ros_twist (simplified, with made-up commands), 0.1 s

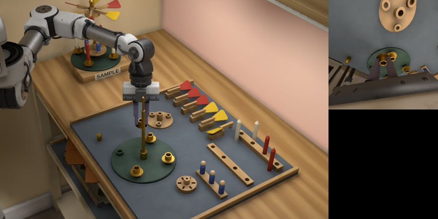R 608 -81 86, -13 -23 -96, 86 -50 0, 18. Base. Camera 69 -1061 973, 43 67 -60, 85 -52 2

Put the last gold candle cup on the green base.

twist: {linear: {x: -0.215, y: -0.079, z: 0.005}, angular: {x: 0.00, y: 0.00, z: 0.00}}
gripper: {position: 0.000}
cmd_vel: {linear: {x: 0.000, y: 0.000}, angular: {z: 0.00}}
